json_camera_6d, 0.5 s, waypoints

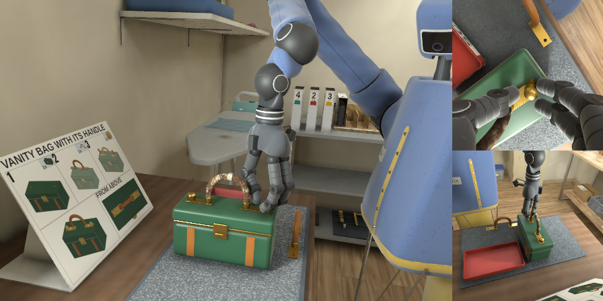R 85 110 849, -4 96 27, 60 24 -77, 20, tips 0 -22 177, 15 21 178, -15 21 178. Camera 496, 5 -96 -27
{"arm": {"position": [0.085, 0.110, 0.849], "rotation": [0.801, -0.126, 0.585, 0.597, 0.237, -0.766], "gripper": 0.020, "thumb": [0.000, -0.022, 0.177], "index": [0.015, 0.021, 0.178], "middle": [-0.015, 0.021, 0.178]}}

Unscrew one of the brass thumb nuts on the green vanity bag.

{"arm": {"position": [0.087, 0.110, 0.850], "rotation": [0.998, 0.033, 0.054, 0.043, 0.264, -0.963], "gripper": 0.021, "thumb": [0.000, -0.022, 0.177], "index": [0.015, 0.021, 0.178], "middle": [-0.015, 0.021, 0.178]}}
